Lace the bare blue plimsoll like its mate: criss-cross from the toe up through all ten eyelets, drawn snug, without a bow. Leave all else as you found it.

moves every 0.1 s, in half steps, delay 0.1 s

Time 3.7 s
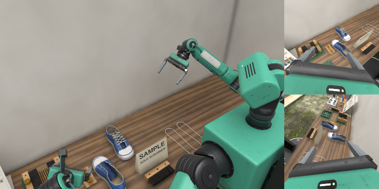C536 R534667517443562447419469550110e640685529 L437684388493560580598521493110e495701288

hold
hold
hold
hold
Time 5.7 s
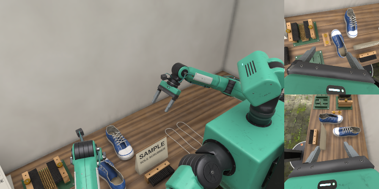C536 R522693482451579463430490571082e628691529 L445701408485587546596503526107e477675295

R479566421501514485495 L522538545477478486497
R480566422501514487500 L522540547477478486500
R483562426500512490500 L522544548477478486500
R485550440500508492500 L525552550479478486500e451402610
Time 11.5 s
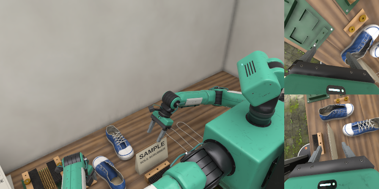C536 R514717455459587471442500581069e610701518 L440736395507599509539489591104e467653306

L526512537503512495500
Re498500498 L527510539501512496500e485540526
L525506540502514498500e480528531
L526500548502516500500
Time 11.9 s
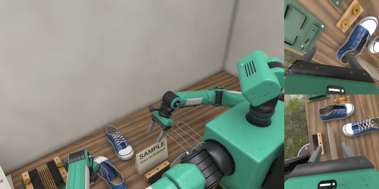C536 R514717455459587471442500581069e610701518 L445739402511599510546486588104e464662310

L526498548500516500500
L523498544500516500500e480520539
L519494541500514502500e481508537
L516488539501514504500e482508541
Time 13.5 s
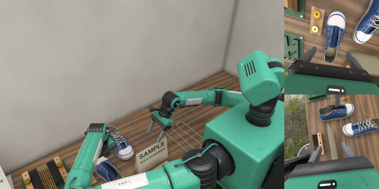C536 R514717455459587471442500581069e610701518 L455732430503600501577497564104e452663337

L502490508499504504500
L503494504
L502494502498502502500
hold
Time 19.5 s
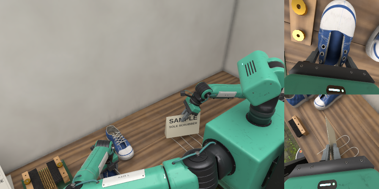C536 R557723495451586491484500599012e667700526 L455764433500600500575500566077e451672347

R579498574500522500500 L500476498500500500490
R581498573500522500500 L500452500500500500490
R581498573502522500500 L502424500500500500490e498470492
R581498573502522500500 L504404499500500500490
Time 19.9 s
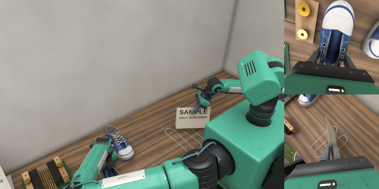C536 R574723511450586499500501600012e691692522 L455757433501600500575499566071e451670345

R581498573500520500500 L504396499500500502490
R581498573500520500500 L504402497500502500490
R581498575502522500500 L502420500
R581498573502522500500 L500444500500500500500
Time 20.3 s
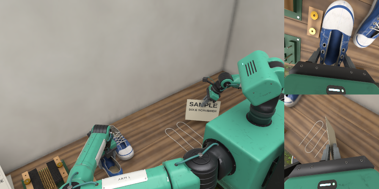C536 R592723528450586508516500599012e710680514 L456736433500600500575500566070e451664341

R581500573500522500500 L500470498
R583500575500522500500
R581498573500522500500
R580496571500522498500 L502498500
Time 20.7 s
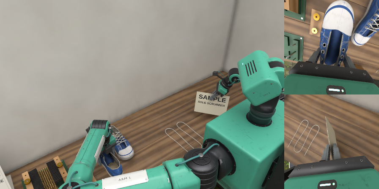C536 R609723544452586516532500595012e722668506 L455731433500600500575500566070e452662340

R580496571502522500500
R581498573502522500500
R580502571500520500500
R577506568500520500500
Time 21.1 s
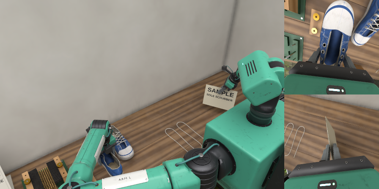C536 R627723561456587524547500588012e728658499 L456731433500600500575500566070e452662340

R562526554500518500500
R545546538500512500500
R524554519
R507550505502502500500
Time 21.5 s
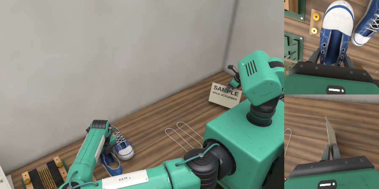C536 R639731571459587528557501582012e729656498 L456731433500600500575500566070e452662340

R500538498
R499524496
R502508498
R502500498500500500538
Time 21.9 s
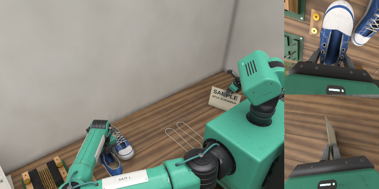C536 R639739572459586529557500582012e728659499 L456731433500600500575500566070e452662340

hold
hold
hold
R502494498
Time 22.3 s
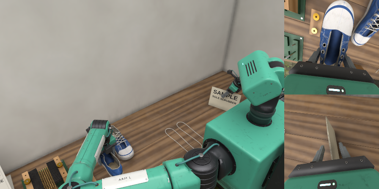C536 R639739572459587529557500582050e728659499 L456731433500600500575500566070e452662340

R503476495
R505452495500500500505
R509424492
R510410490
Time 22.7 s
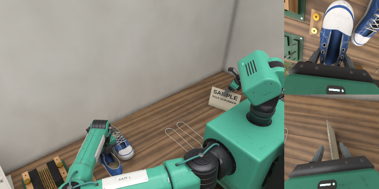C536 R639732571459587529557500582055e729656498 L456731433500600500575500566070e452662340

R511420492
R507442494e506492491
R504470497e502504498
R502490498
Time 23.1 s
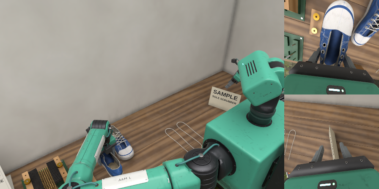C536 R641717570459587529557500582055e732650494 L455731433500600500575500566070e452662340

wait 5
R500498498 L500498498
hold
hold
hold
L500496498500512500500
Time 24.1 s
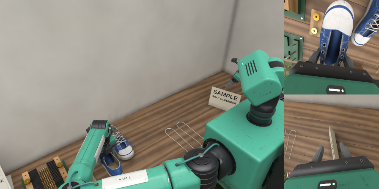C536 R641716570459587528557500582055e732650493 L455732433500600500575500566070e452662341

L500496498500526500500
L502496498500542502500
L502496498502554502500
L502496498502566500500e499492504
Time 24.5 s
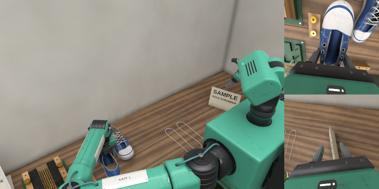C536 R641716570459587528557500582055e732650493 L455731433500600500586500550070e452662341

L502498498500576500500
L500496498500580502500
L500496498500580502500
L502496498500580500500
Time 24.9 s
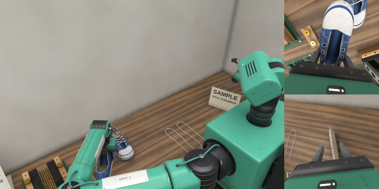C536 R641716570459587528557500582055e732651493 L455731433500600501600500497070e452661340

L502498498500580500500
L500498498500580500500
L500496498500580500500e498492502
L502496500500580502500
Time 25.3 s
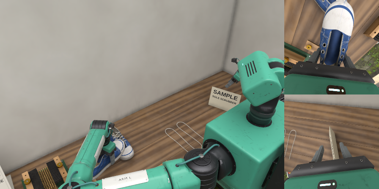C536 R641716570459587528557500582055e732651493 L455732433500600500580500440070e452662340

L502496500500580502500
L502498498500580500500
L500496498500580500500
L500496498500580500500
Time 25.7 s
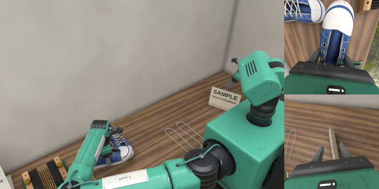C536 R641716570459587528557500582055e732650493 L455732433500600500530500405070e451661341

L502496498500580500500
L502498498500580500500e498492502
L502498498500578500500
L500496498500570500500
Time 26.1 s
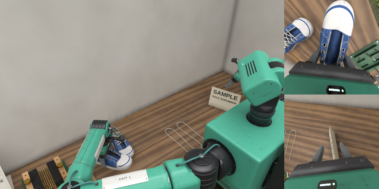C536 R641716570459587528557500582055e732650493 L455732433500600500470500405070e451661341

L500496498500562500500
L502496498502548500500
L502496498500532500500
L502496498500516500500
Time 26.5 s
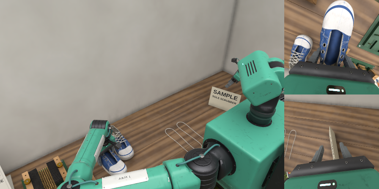C536 R641716570459587528557500582055e732650493 L455731433500600500430501429070e451661340

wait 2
L500498498500500500500
hold
Re496490503
hold
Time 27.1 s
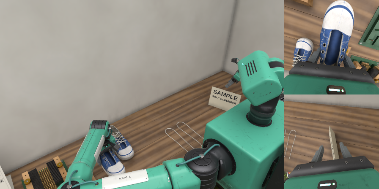C536 R641716570459587528557500582055e732650493 L455732433500600500425500434070e451661341

Re495488505
Re495484505
Re493480506
Re493482506
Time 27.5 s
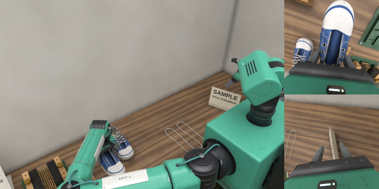C536 R641716570459587528557500582055e731646494 L455731433500600500425500434070e451660341

Re491478506
Re493472504
Re489470506
Re484466510
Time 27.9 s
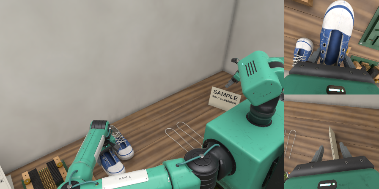C536 R641717570459587528557500582055e730640495 L455732433500600500425500434070e451661341

Re483462508
L502496498500502500500
hold
hold
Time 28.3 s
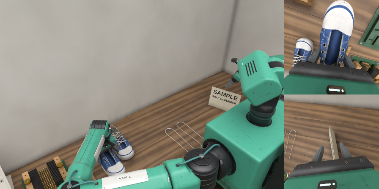C536 R641717570459587528557500582055e727633496 L455732433500600500424500435070e451661341

R487500478498500498503e493492506 L512498520
R472504455495502495500e486484511 L525500544
R458508433492504489500e481484516 L537502568
R448510417491506488500 L546502584
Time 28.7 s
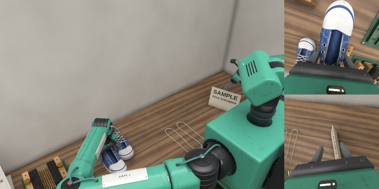C536 R638717565461588527558501582058e725630496 L458732438500600500424500435070e450661346

R444510409489506488500 L552500591e493502604
R442510408489504488503 L552498593
R442510406489504488500 L552500593
R442510406487506488500e426456548 L552502593
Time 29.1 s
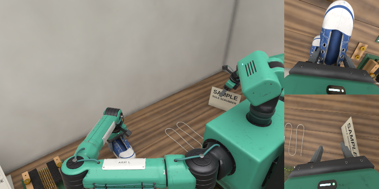C536 R626720547471593522561501579061e719626502 L468733457500600500424500435070e449662367

R440508406487506488500e406444550 L552500591
R440510406489504488503e396446548 L549500590
R442510406490504490500e387452544 L552500591
R442508408488506490500e380460541 L552500591
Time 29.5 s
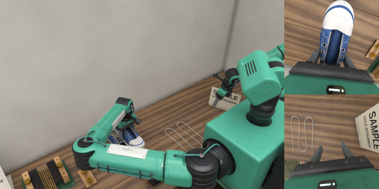C536 R613722527481597515564501577064e700616513 L480734478500600500424500435070e453663390

R442508406487506488500e375472538 L552500591
R442510406487506488503e386502540 L552500591
R440512408487506488500e387514538 L550500592
R442516408489506488500e385526538 L552500593
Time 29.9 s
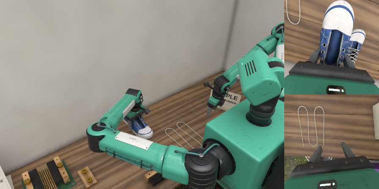C536 R600724507491599507568501574067e675610521 L491735499500600500424500435070e461665411

R445528411490504490500e382538533 L549504590
R446542415490504492500e388562533 L546510584
R456544434493504495500e421584535 L539534571
R479524468e472560522 L527552550
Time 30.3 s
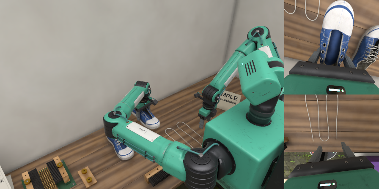C536 R587731488500600500570500571067e649619529 L503737519500600500424500435070e475667430

L515536525
R502498498500500500500 L505510505
hold
hold
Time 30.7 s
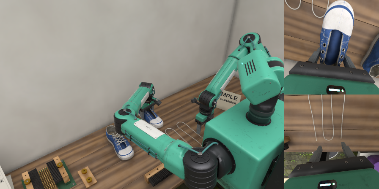C536 R585734484500600499571501571067e645626532 L507745527500600500424500435070e483672437

L497498496500502500500
hold
L501506496
L501522496
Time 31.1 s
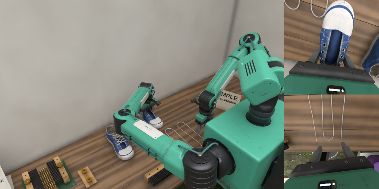C536 R585734484500600498571501571067e645626532 L506745526500600500424500435070e483672437

L500542498
L498560498
L497562496
L499548496
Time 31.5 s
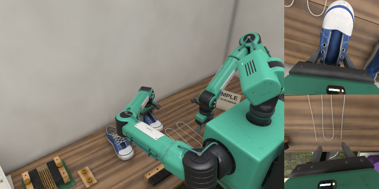C536 R585734484500600498571501571067e645626532 L506754526500600500424500435070e485677437

L502532498
L502522498
L500512498
hold
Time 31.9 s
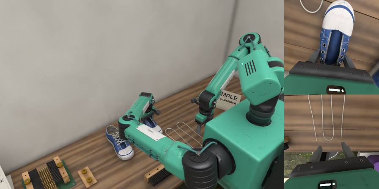C536 R585734484500600499571501571067e645626532 L506763526500600500424501435070e487681438

L499510496498500502526
hold
hold
hold
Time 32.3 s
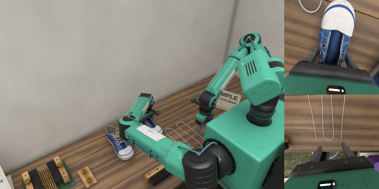C536 R585734484500600498571501571067e645626532 L506764526501600500424501436095e487682438

L502486498
L502468498
L500446498
L500426498
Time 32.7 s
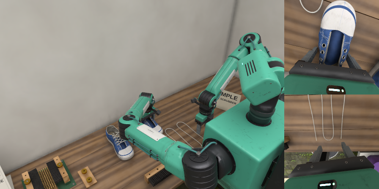C536 R585734484500600498571501571067e645626532 L506762526500600500424500435096e487681438

L501414496500500500503
L503412495
L502424498500500500503
L500442498
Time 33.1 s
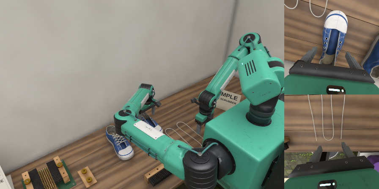C536 R585734484500600498571501571067e645626532 L506745526499600500424500436099e483671437

L500466498
L502484498
hold
hold
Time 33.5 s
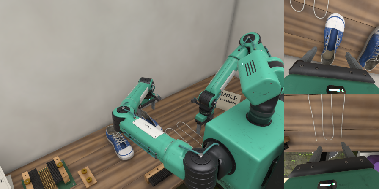C536 R585734484500600498571501571067e645626532 L506736526500600500424500435100e482667436

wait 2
R502498502
R506496509502502500500
R509494514504502499500
R513492522506504499500
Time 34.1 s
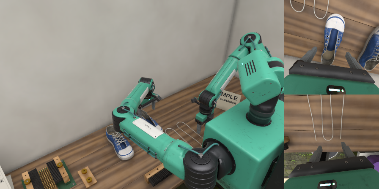C536 R585734485501600499571500570067e646626531 L506736526500600500424500435100e482667436

R516490529508506498500e519482494
R519490535507506496500e519478492
R523486540509508496500e525476491
R528484545510510498500e532476489
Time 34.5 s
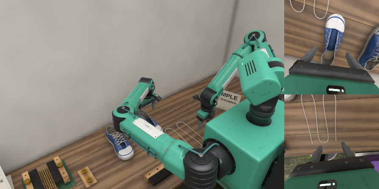C536 R589732491502600504574496568067e650622530 L506736526500600500424500435100e482667436

R533480548512510498500e538474488
R538478553511512496500e540472486
R542476555511512496500e543472483
R546472556513514495500e547470480
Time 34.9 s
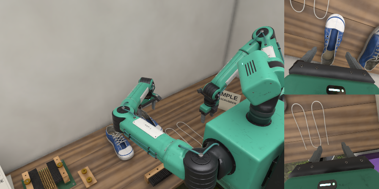C536 R596729503505599511579489561067e659616527 L507736526500600500424500435100e482667436

R550472555513516495500e551474479
R555470556511516496500e558476476
R560468555511518496500e562476473
R564468550510518498500e563480469
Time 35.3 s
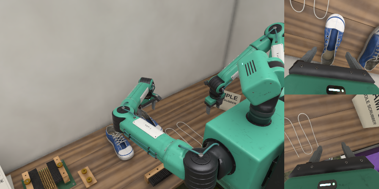C536 R607723515509598519584482550067e672610522 L506736526500600500424500435100e482667436

R565468546510518498500e565484468
R568470541508520498500e564490466
R569474535506520499500e564496466
R567476529506520499500e566502466
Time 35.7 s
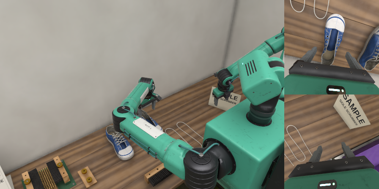C536 R621717526513596523591479536067e688607514 L507736526500600500424500435100e482667436

R568480523504520501500e566508464
R564486515500520502500
R561490510498518502500
R556496503499516504500
